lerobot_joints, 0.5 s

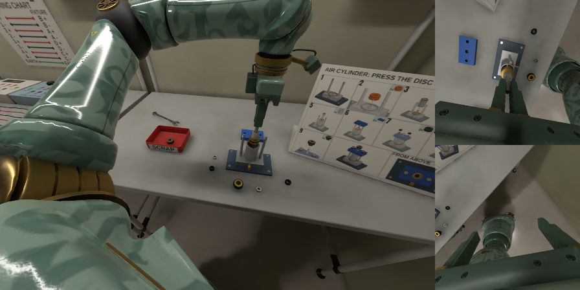R joints 146 45 -102 100 -104 129 -171, 464 -227 263, 0 0 -100, 0 -100 0, 110. L joints 134 41 -102 103 151 -114 39, 494 188 176, 0 0 -100, -85 -53 0, 9. Torso joints 218. Base. Head 42 44. Camera 182 55 395, 54 48 -69, 67 -75 0
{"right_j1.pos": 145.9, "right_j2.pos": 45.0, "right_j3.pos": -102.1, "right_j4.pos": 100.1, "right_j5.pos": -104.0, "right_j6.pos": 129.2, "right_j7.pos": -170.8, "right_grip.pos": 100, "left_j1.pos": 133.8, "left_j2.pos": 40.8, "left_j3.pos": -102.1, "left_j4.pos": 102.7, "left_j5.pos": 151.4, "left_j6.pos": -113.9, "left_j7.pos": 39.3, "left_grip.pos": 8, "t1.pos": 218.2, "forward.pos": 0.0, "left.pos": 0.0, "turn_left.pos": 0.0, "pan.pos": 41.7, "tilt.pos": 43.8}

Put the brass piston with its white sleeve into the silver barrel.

{"right_j1.pos": 145.8, "right_j2.pos": 45.0, "right_j3.pos": -102.0, "right_j4.pos": 100.1, "right_j5.pos": -104.0, "right_j6.pos": 129.2, "right_j7.pos": -170.8, "right_grip.pos": 100, "left_j1.pos": 132.9, "left_j2.pos": 41.0, "left_j3.pos": -102.0, "left_j4.pos": 103.3, "left_j5.pos": 150.2, "left_j6.pos": -113.1, "left_j7.pos": 39.2, "left_grip.pos": 0, "t1.pos": 218.3, "forward.pos": -0.2, "left.pos": 0.0, "turn_left.pos": 0.0, "pan.pos": 41.7, "tilt.pos": 43.8}
